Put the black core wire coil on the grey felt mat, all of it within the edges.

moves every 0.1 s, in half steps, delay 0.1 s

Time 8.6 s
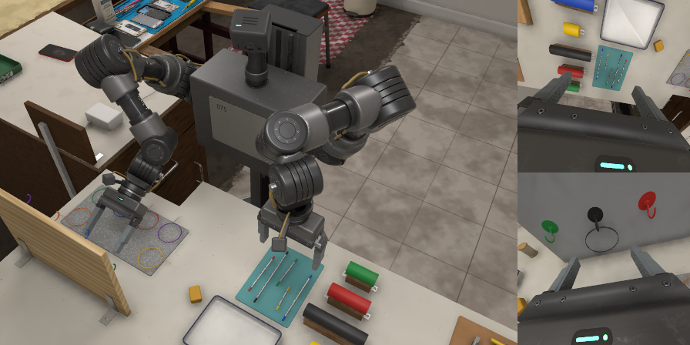C548 R399751416453543423415500552092e406667486 L513711384500600500415500553110e556649431

hold
hold
hold
R487504477e469518499
R476508453e438540497
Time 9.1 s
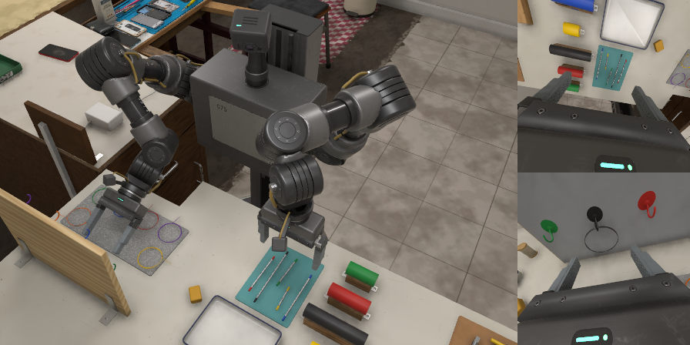C548 R399752416453542423414500552092e406668485 L513711384500600500415500553110e556649431

R469512446e434546495
R473514455e456536496
R480512465e474526495
R487512473e482520496
R491508484
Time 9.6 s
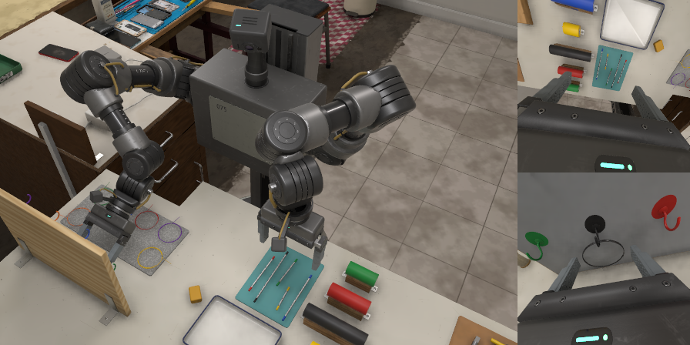C548 R393755405453542423415500552092e395677484 L513711384500600500415500553110e556649431

hold
hold
hold
hold
hold
R499500498500500500478
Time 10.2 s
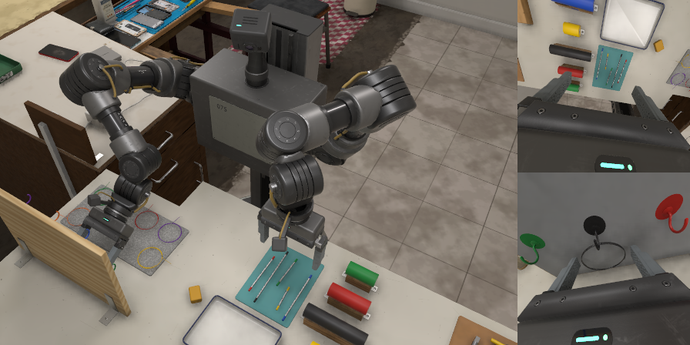C548 R392756404453542423415500552092e394678484 L513711384500600500415500553110e556649431

hold
hold
hold
hold
hold
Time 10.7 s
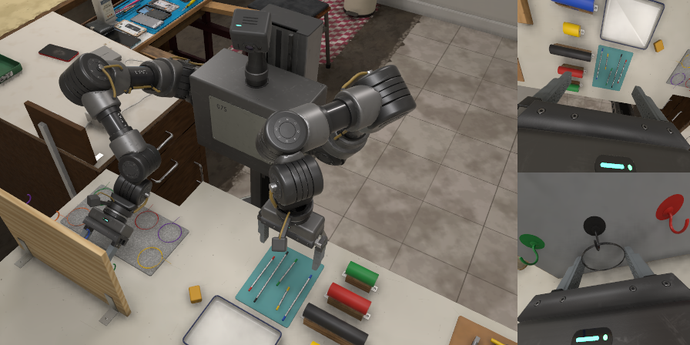C548 R392756403453542423415500552072e394678484 L513711384500600500415500553110e556649431

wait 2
R501478502
R501456504
R507446515
R515456529
R522474541504502495500
R523494550508504491500
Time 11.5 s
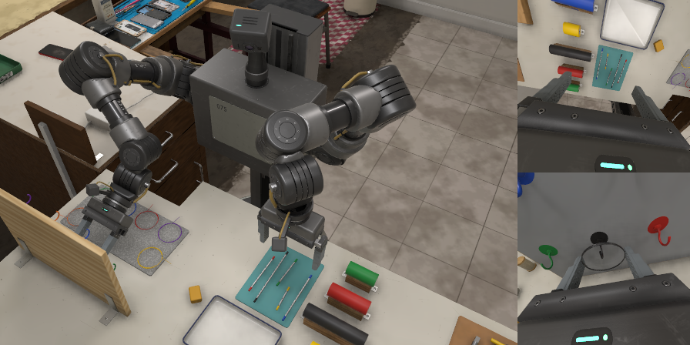C548 R393747406453542422414500552072e395672488 L513711384500600500415500553110e556649431

R515508549515508483500
R505514546523512477500
R500516543527514472500
R500516543528514471500
R502518542529514473500e477490530
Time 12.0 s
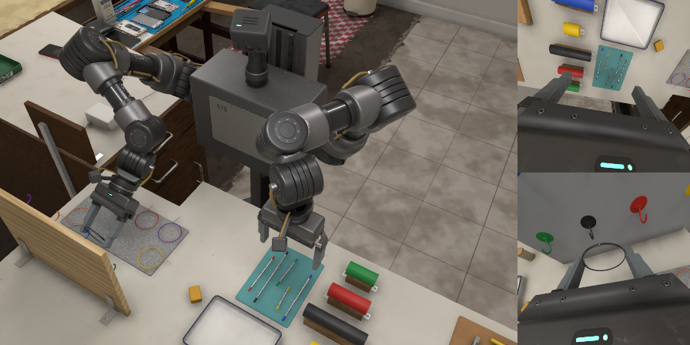C548 R397748418455559433419505558072e393667494 L513711384500600500415500553110e556649431

R502520542529514473500e478494524
R502522539527514472500e477500520
R504522535527514472500
R503522530528514471500
R503522528529512473500
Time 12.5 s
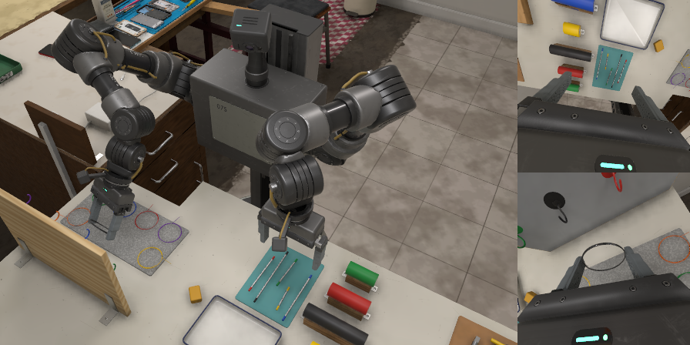C548 R397753427466582454428509569072e388666500 L513711384500600500415500553110e556649431

R504524525528514471500
R504522525527514472500
R505522526527514472500
R507524525528514474500
R505524524528514474500
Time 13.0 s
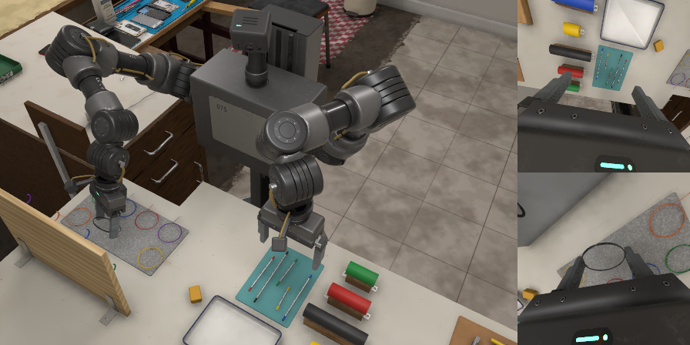C548 R399759434484596478439508579072e382670500 L513711384500600500415500553110e556649431

R507524522527512472500
R504520522525512473500
R506518521523512477500
R504512515519510483500
R503510510513506487500 L500500500
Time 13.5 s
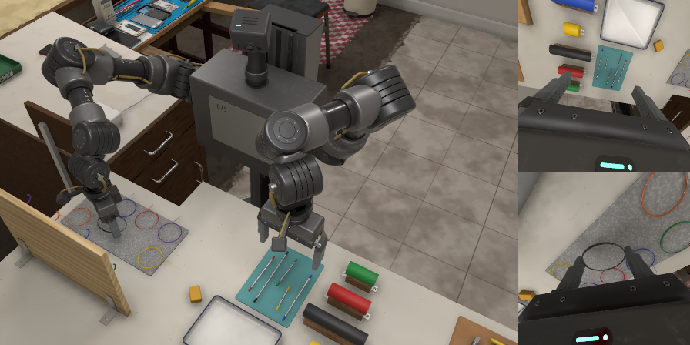C548 R400764439505600500449502586072e379677498 L513711384500600500415500553110e556649431

R502504506
hold
hold
hold
hold
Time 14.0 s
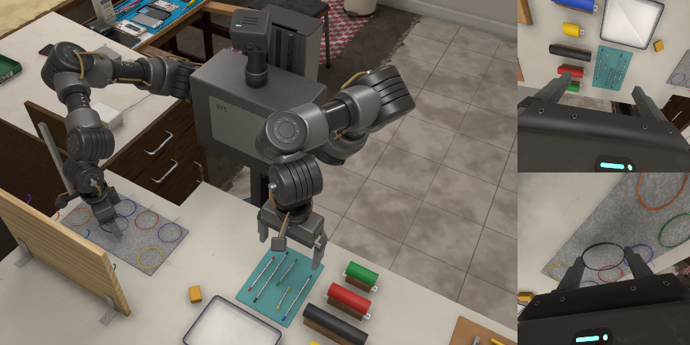C548 R401765441511599506452500588072e378679497 L513711384500600500415500553110e556649431

R500516497
R502532499
R502540499502500499500
R500534497
R500522500
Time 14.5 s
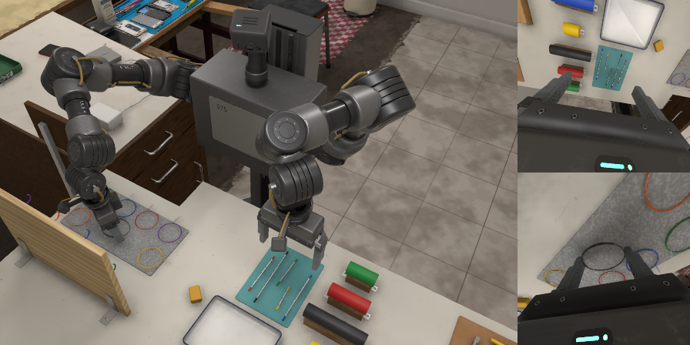C548 R401771440511599506452500588072e377682495 L513711384500600500415500553110e556649431

R500508500
hold
hold
hold
R500500500500500500513
hold
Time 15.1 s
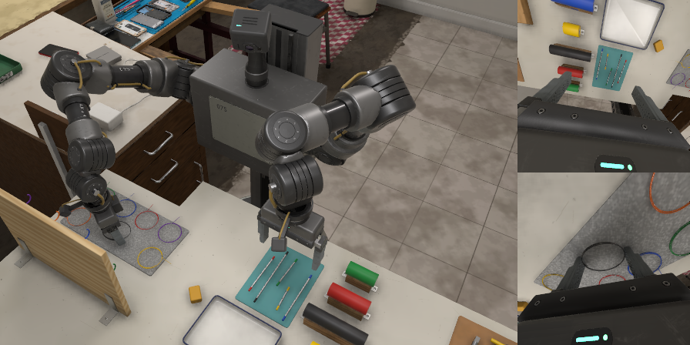C548 R401773440511599506452500588072e377683494 L513711384500600500415500553110e556649431

hold
hold
hold
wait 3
R501474502
R502446503498500501500
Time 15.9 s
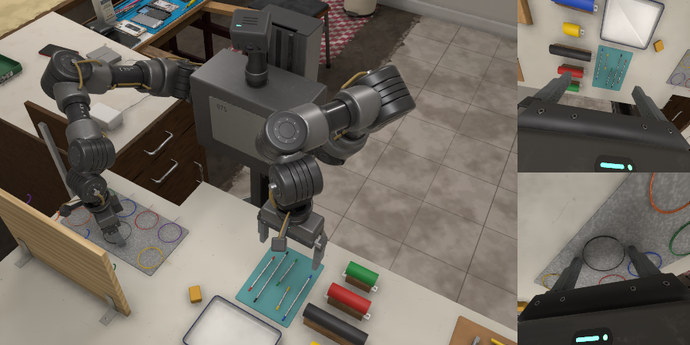C548 R401773440511599506452500588085e377683494 L513711384500600500415500553110e556649431

R504420509495500506500
R508410517494500509500
R510410520494500512500
R510420520494500512500
R508438517496500511500
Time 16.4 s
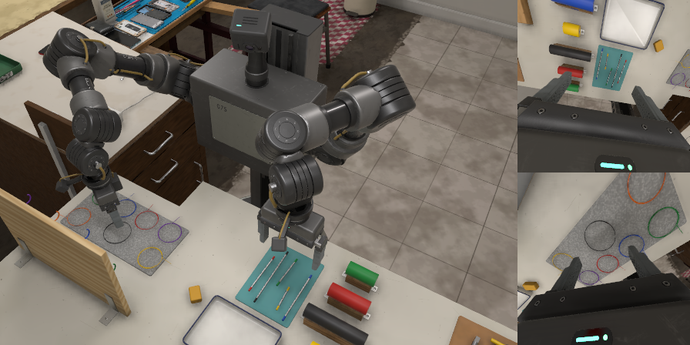C548 R402753443505600502452500588085e380672501 L513711384500600500415500553110e556649431

R506454511496500508500
R502476506
hold
hold
hold
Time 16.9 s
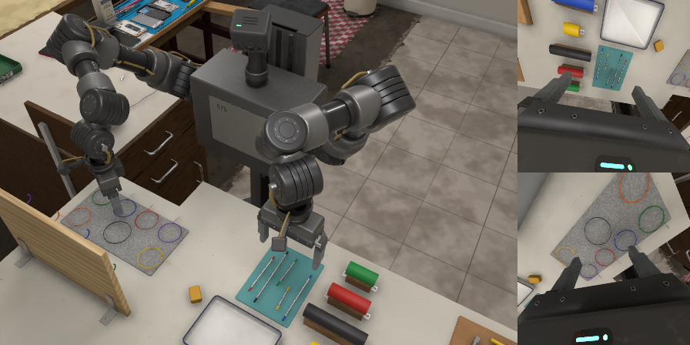C548 R403745445500600500452500588085e384665505 L513711384500600500415500553110e556649431

hold
hold
hold
hold
hold
